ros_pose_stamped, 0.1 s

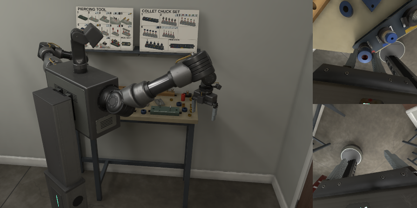R 453 -443 316, 0 0 -100, 0 -100 0, 110. L 401 525 107, 0 0 -100, -21 -98 0, 40. Base. Camera -645 -1126 1032, 65 60 -46, 68 -73 1
right_pose: {position: {x: 0.4533, y: -0.4427, z: 0.3162}, orientation: {x: -1.000, y: 0.000, z: 0.001, w: 0.000}}
right_gripper: {position: 0.1100}
left_pose: {position: {x: 0.4008, y: 0.5252, z: 0.1070}, orientation: {x: 0.994, y: -0.106, z: -0.001, w: 0.000}}
left_gripper: {position: 0.0399}
base: {forward: 0.0000, left: 0.0000, turn_left: 0.000}

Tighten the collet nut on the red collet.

right_pose: {position: {x: 0.4527, y: -0.4428, z: 0.3167}, orientation: {x: -1.000, y: 0.000, z: 0.000, w: 0.000}}
left_pose: {position: {x: 0.4000, y: 0.5251, z: 0.1068}, orientation: {x: 0.927, y: -0.376, z: -0.001, w: 0.000}}
left_gripper: {position: 0.0302}
base: {forward: -0.0001, left: 0.0000, turn_left: 0.001}
